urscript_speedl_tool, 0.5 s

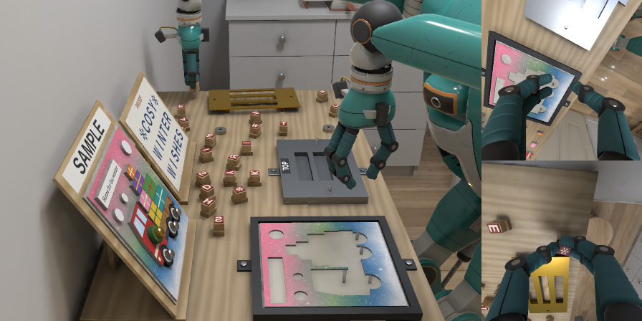R -125 511 1321, 0 100 1, -11 -1 99, 6, tips 0 -12 143, 12 5 142, -12 18 147. L 185 454 768, -1 100 0, 92 0 38, 29, tips 0 23 146, 12 -22 146, -12 -22 146. Base. Camera 1408, 0 49 87, 100 1 0

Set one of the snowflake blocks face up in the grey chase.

speedl(in_tool([-0.084, -0.153, -0.084, -0.03, 0.08, -0.73]), a=5) # right
rq_move(237) # right
set_thumb([0.000, -0.022, 0.010]) # right
set_index([0.000, 0.017, 0.007]) # right
set_middle([0.000, 0.014, 0.006]) # right
speedl(in_tool([-0.061, -0.025, 0.000, 0.00, 0.00, 0.00]), a=5) # left
rq_move(196) # left
set_thumb([0.000, 0.000, 0.000]) # left
set_index([0.000, 0.000, 0.000]) # left
set_middle([0.000, 0.000, 0.000]) # left
set_base([0.000, 0.000, 0.000])
